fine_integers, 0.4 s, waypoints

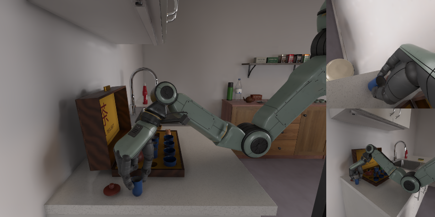R 715 167 46, 0 0 -100, 71 70 0, 11, tips 20 35 148, 21 77 150, 8 52 82, -13 49 73. Base. Camera 628 582 354, 3 -97 -23, -100 -3 0
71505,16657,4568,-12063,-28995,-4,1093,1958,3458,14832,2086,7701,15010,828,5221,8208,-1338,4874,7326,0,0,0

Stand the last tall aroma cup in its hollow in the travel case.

71389,16268,6445,-12063,-28996,-5,0,2082,4700,14517,2256,6530,14678,828,5223,7751,-1341,5034,6893,1,0,0
